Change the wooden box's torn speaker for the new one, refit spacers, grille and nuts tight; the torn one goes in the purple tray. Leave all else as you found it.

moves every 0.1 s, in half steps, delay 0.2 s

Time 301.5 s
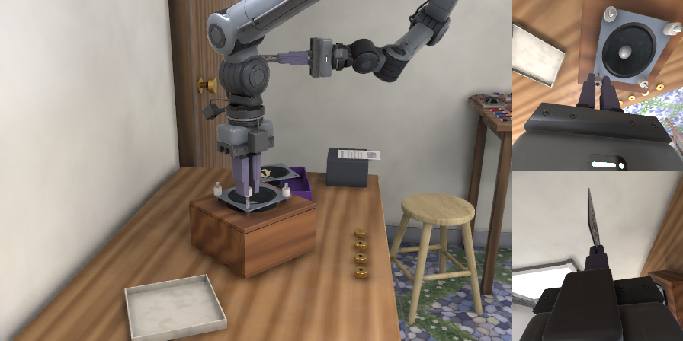C520 R514542583400500493500600500001e628528646 L495591474500600500578500563014e538487426

hold
hold
L500506500
L500514500
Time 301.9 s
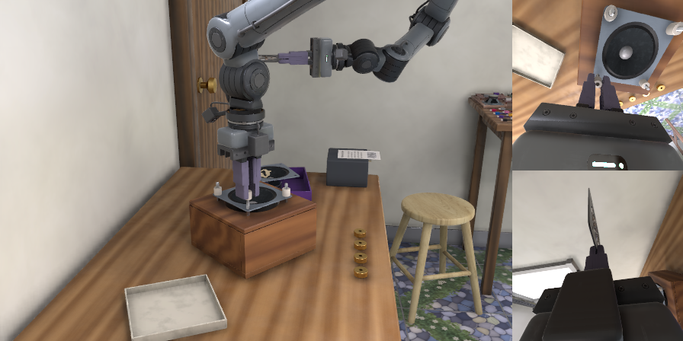C520 R514542583400500493500600500001e628528646 L495592474500600500578500563014e538488426

L500520500
L500520500
L500512502
L500506500500500500512
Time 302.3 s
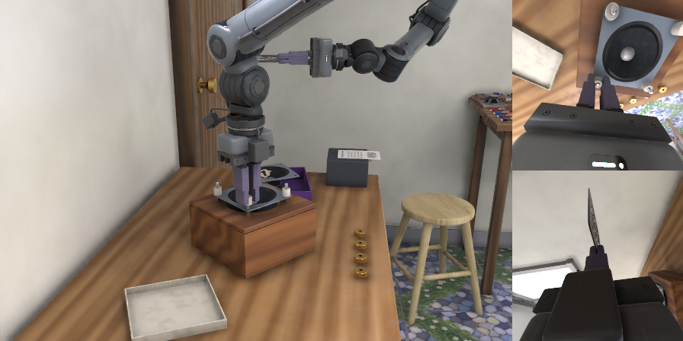C520 R514542583400500493500600500001e628528646 L495595474500600500578500563014e538490427

L500506500
hold
L500502500
hold
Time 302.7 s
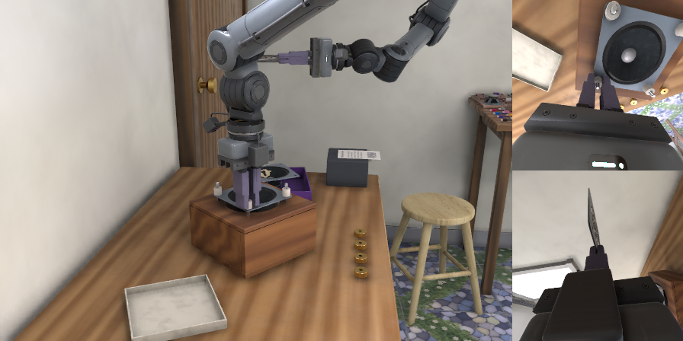C520 R514542583400500493500600500001e628528646 L495597475500600500578500563014e537490428

hold
hold
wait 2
R499506486 L500494500
R496514468500496500500 L500484500500500500509
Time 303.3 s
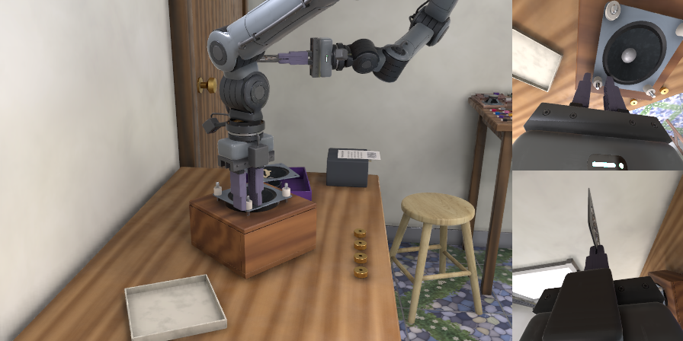C520 R514542583400500493500600500001e628528646 L495597474500600500578500563026e537490428

R493526439500486500500 L498472498
R490536419500478500500e474514474 L504462498500496500500
R491540411500472502500e470510478 L535458493500480500500
R493540407500466502500e467506481 L568464483500460500500
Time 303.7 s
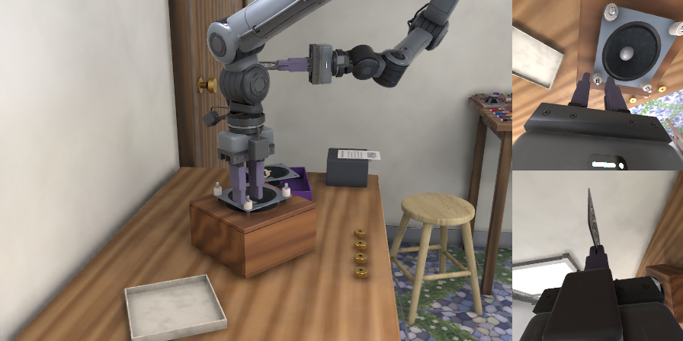C520 R512548571401500484500600500001e624531641 L496591474500600500577500564035e538488425

R495542407500464500500e465506481 L590482477500434500500
R493542407500464500500e462506477 L596494475500412500500
R493542407500466500500e458504473 L600500476500402500500
R495540407500466500500 L600500476500400500500
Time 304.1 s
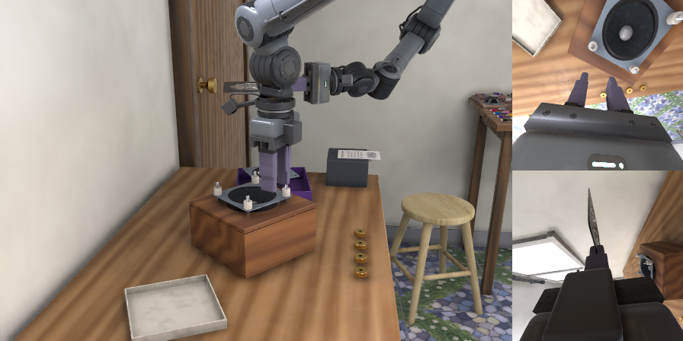C520 R511557550409499458499600500001e616533636 L514586470500600500539500592035e547486413

R495540407500464500500 L600508476500402498500
R495540409500464500500 L596518477500402498500e543494463
R495540411502466500500 L584540480500402500500e534502475
R495540409502466500500 L569564483500400500500e525516486
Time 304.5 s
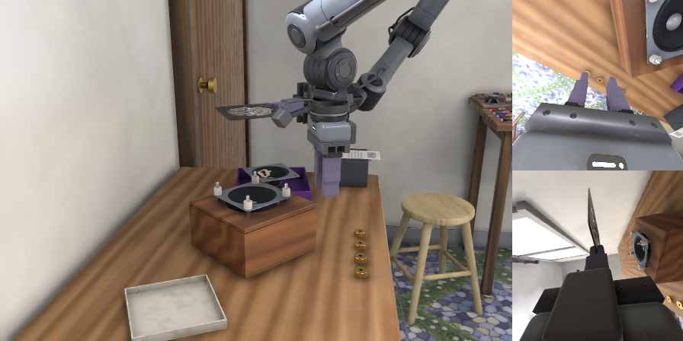C520 R510566529424499435499600499001e606534627 L536588465500600500465500593035e558485403

R497542409500466500500 L547584488500400498500
R497544413500470500500 L523594494500406500500
R495544429500480500500 L508596497500424500500
R496544450500490498500 L502590500500448500500
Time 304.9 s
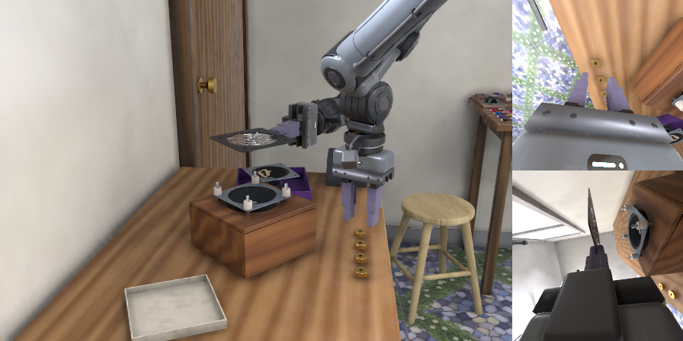C520 R509576509442499418499600500001e595535613 L547606462500600500410500544035e561492403

R498544468 L502568502500472500500
R499540484 L502542502
R499536492 L500520498
R498528496
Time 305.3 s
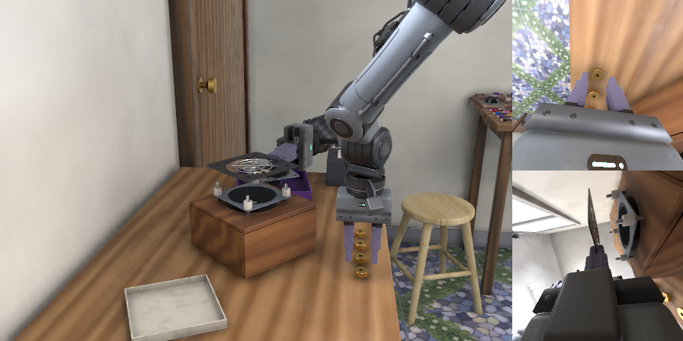C520 R508585501446500416500600500001e593537599 L547621462501600500402501520035e561500408

R498516498 L498500500
hold
hold
hold
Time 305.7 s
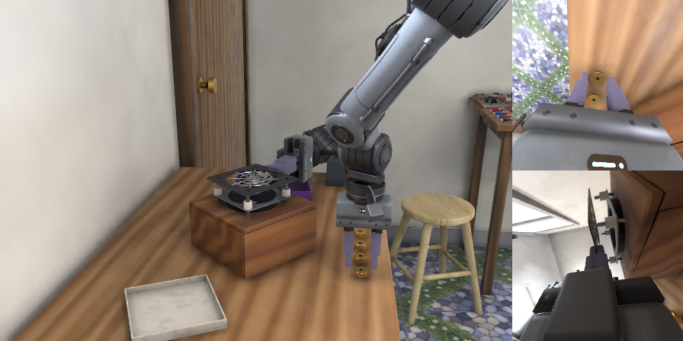C520 R508589501446500416500600500001e593537595 L547622462500600500402500520035e561501408

R500504502500500502500
R498508502
R498508500
R500508500
R500508500
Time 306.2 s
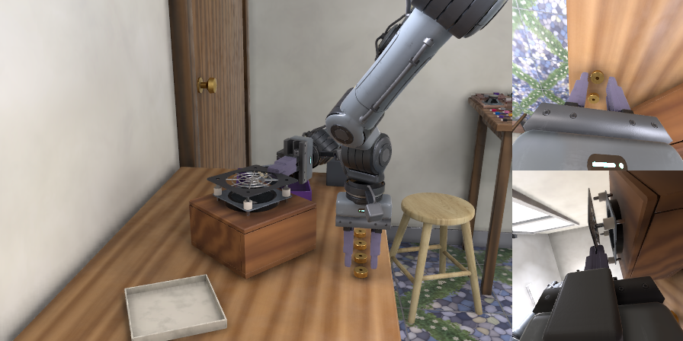C520 R508591501446500416500600500001e593537593 L547622462500600500402500520035e561501408

R500508500
hold
R500502500
hold
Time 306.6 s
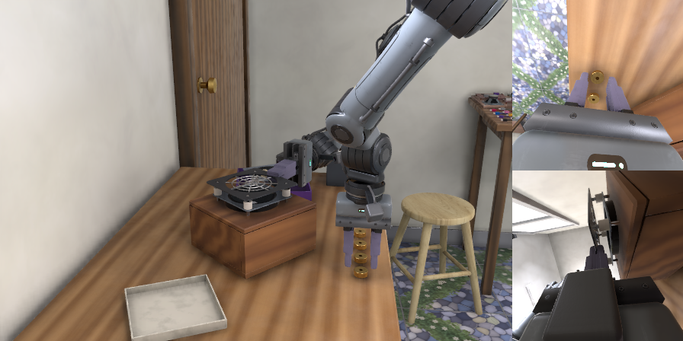C520 R508592501446500416500600500001e593538591 L547622462500600500402500520035e561501408

hold
R500502500
R500506500500500500510
R500506500500500500508
R500506500
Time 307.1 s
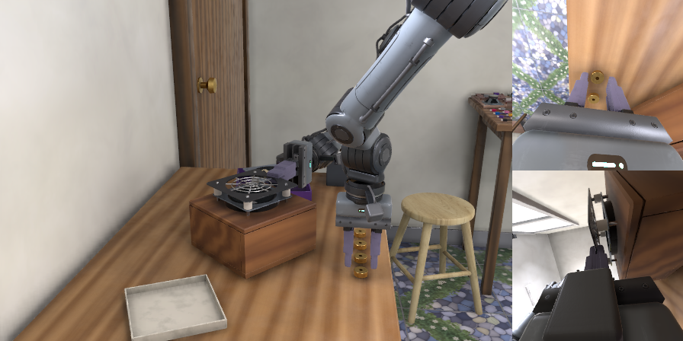C520 R508593501446500416500600500001e593538591 L547622462500600500402500520035e561500408

hold
hold
hold
hold
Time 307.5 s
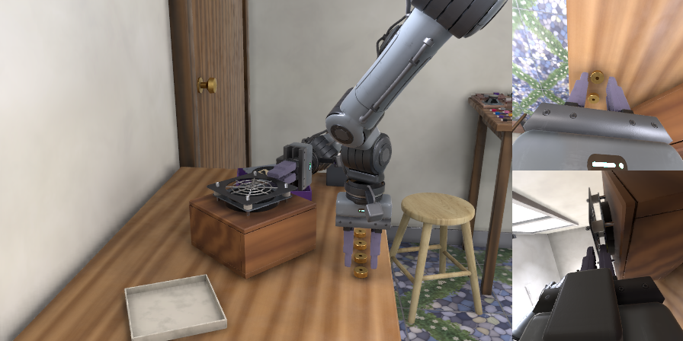C520 R508594501446500416500600500008e593538589 L547622462500600500402500520035e561500408

hold
hold
R505500508
R511500517
R516500523
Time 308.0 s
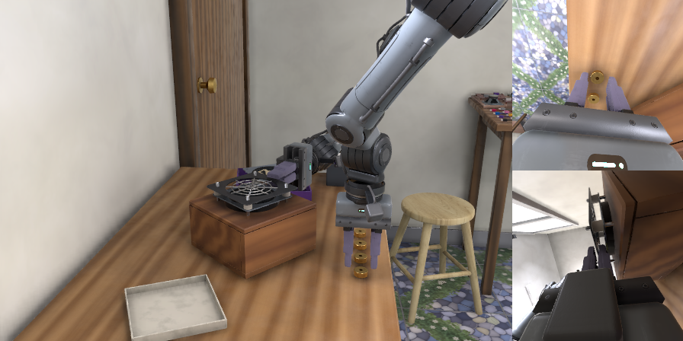C520 R508594501446500416500600500008e594538591 L547622462500600500402500520035e561501408

R518498527e507500537
R521484536e507496559
R523466546e514494583
R519454566500506500500e523490598
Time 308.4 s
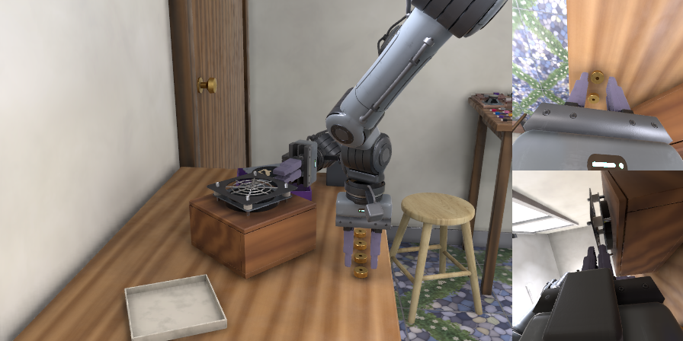C520 R512592508446500416500600500008e596538601 L547622461500600500402500520035e561500408

R512446579498514500500e530486601
R503442585498524500500
R498440584500532502500
R495438586500538502500
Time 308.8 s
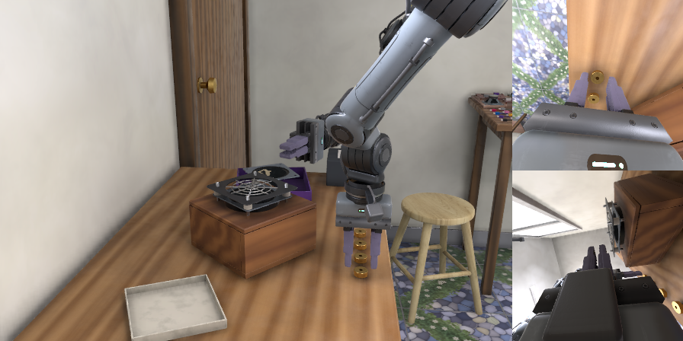C520 R515581524437500422500600500008e603535622 L547622462500600500402500520035e561501408

R495440588498540500500
R497440590498540500500e549490544
R497440590500540500540e541488537
R497440590500540502540e540492529
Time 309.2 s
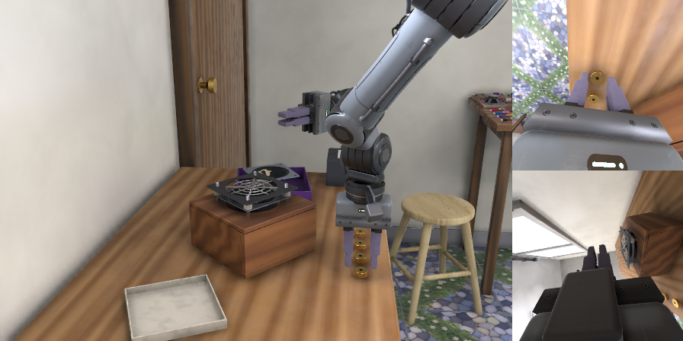C520 R514568544417500444500600500008e615533635 L547622462500600500402500520035e561500408

R497442590500540502540e538494523
R499442590500540500540e533496519
R499442590498540500540e529496514
R499442586498534502530
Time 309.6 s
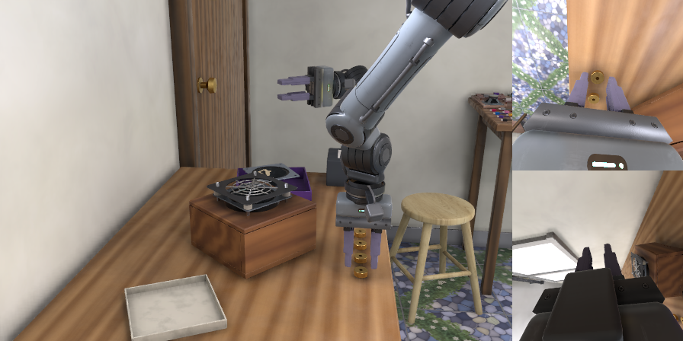C520 R514554565404500472500600500040e623531641 L547622462500600500402500520035e561500408

R500448578500528502500
R502462558500518500500
R501476536
R499488516
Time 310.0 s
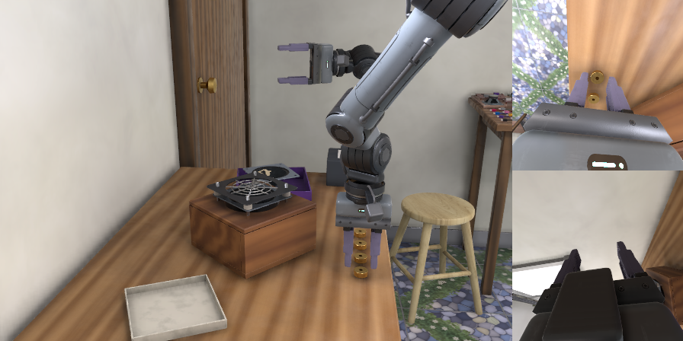C520 R514543581400500493500600500070e628529644 L547622462500600500402500520035e561500408

hold
R500500498
hold
hold
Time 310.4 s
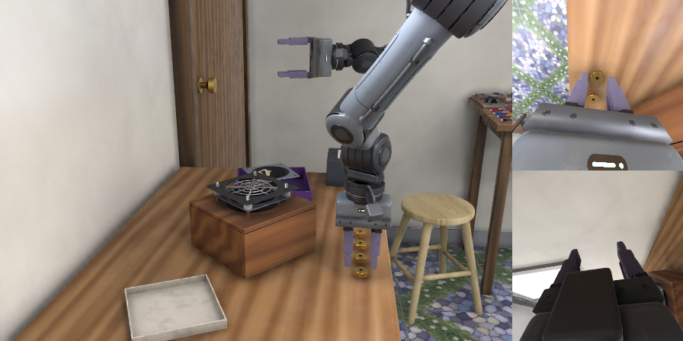C520 R514542583400500493500600500070e629528646 L547622462500600500402500520035e561500408

L500508500
L502518500
L502522500
L500522500500500500465
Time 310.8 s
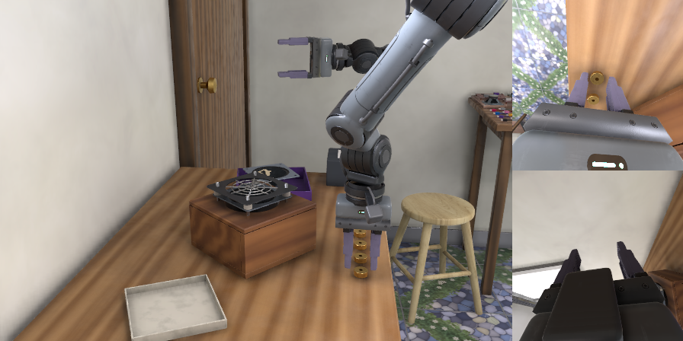C520 R514542583400500493500600500070e629528646 L547624462500600500402500520035e561502409

L500514500
L500506500
hold
hold
